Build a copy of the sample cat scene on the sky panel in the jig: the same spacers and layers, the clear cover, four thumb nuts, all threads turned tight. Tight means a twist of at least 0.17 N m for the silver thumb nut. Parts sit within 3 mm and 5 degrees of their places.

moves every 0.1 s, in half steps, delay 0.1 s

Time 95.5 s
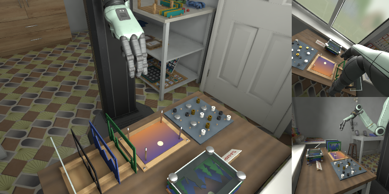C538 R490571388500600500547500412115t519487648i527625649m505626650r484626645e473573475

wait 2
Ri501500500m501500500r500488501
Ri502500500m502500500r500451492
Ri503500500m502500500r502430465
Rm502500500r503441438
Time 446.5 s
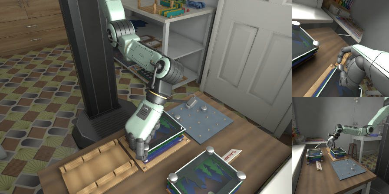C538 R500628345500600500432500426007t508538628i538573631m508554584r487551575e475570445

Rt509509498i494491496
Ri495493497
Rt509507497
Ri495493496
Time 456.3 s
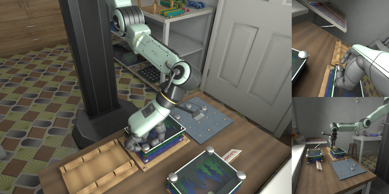C538 R500626345500600500407500463018t522530628i523582631m508553589r487548580e484554433

R517474525500476500500
R525486538500466500500
R533494547500460500500
R541500560500454500500
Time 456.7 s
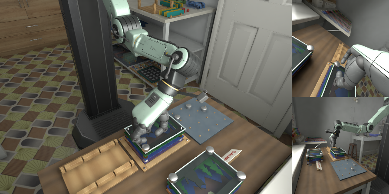C538 R505621351500600500417500444018t522530628i523582631m508553589r487548580e482564442

R549504569500448500500
R552508572500446500500
R553508574502446501500
R555510577502448501500
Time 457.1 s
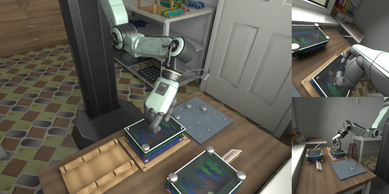C538 R516621366499600499444499417018t522530628i523582631m508553589r487548580e477578459

R555514577501448498500
R557516578501446498500
R555516577501446498500
R555518577503448499500
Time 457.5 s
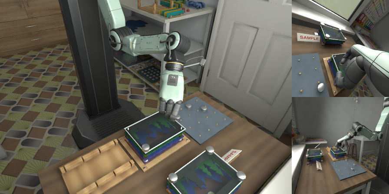C538 R528624383499600499482499402018t522530628i523582631m508553589r487548580e472586473

R555520575503448499500
R554522572501448498500
R550524571501448498500
R546526566503450499500
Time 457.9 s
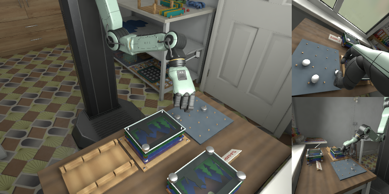C538 R540628400499600499522500402018t522530628i523582631m508553589r487548580e466590483

R541528555503454499500
R532526544501460498500
R522522530501470498500
R513516519501480498500
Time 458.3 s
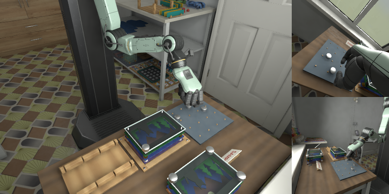C538 R548634411499600499552500415018t522530628i523582631m508553589r487548580e463591488

R507510511503488499500
R503504503
hold
hold
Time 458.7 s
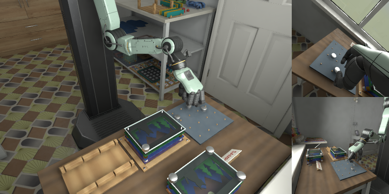C538 R549636413500600500559500419018t522530628i523582631m508553589r487548580e462592488

R500500500
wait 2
R500508500
R499518502
R497526501
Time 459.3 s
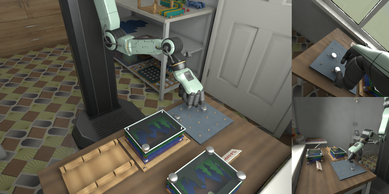C538 R549637413500600500559500419018t522530628i523582631m508553589r487548580e462592488

R498530499
R500526500
R500520500
R500510500
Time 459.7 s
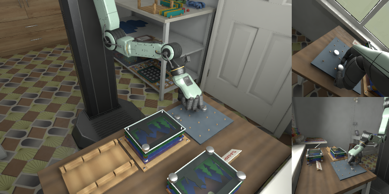C538 R549643413500600500559501419018t522530628i523582631m508553589r487548580e461592489

Rt500501501i500498500
Rt501505500i501495500
hold
Ri500495500
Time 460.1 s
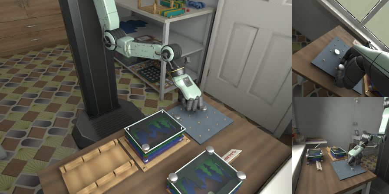C538 R549643413500600500559500419014t522533629i523579630m508553589r487548580e461592489

Rt500502500i500495500
Rt500498500i500498500
Rt500499499i500498499r500500499
Rt501502498i501497498m500500497r500500497
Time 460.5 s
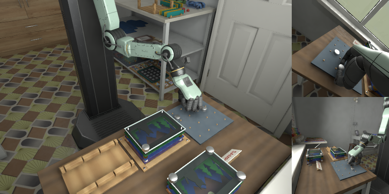C538 R549643413500600500559500419011t522534629i523576631m508553589r487548580e461592489

Rt501506498i501495498m500500496r500500496
R500500500
Rt500506499i501494498m500500496r500500497
Rm500500496r500500497
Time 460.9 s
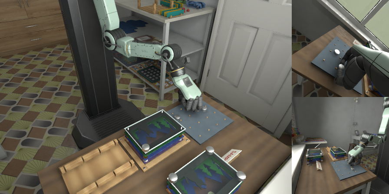C538 R549644413500600500559500419009t523535628i524575630m508553585r487548576e461592489

Ri501494498m500500496r500500497
Rt500506498m500500496r500501497
Rm500500496r500501497
hold
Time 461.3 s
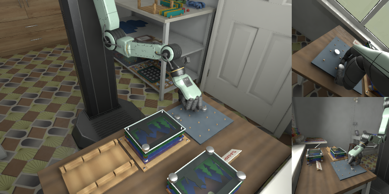C538 R549644413500600500559500419009t523536628i524575630m508553580r487549572e461592489

R500498500m500501497r500501497
R498488499500498500500
R497478497500494500500
R492474493500484500500i501493497r500502499
